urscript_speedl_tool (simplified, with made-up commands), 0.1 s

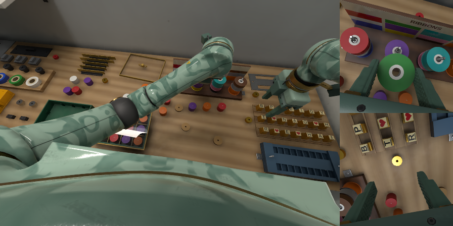R 357 425 236, -1 100 -1, -13 -1 -99, 65. L 128 420 368, 7 87 49, 99 0 -13, 55. Base. Camera 568, 0 90 43, 100 0 0

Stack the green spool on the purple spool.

right: speedl(in_tool([0.000, 0.000, 0.000, 0.00, 0.00, 0.00]), a=5)
right: rq_move(104)
left: speedl(in_tool([0.107, 0.010, 0.084, 0.00, 0.00, 0.00]), a=5)
left: rq_move(146)
set_base([0.000, 0.000, 0.00])
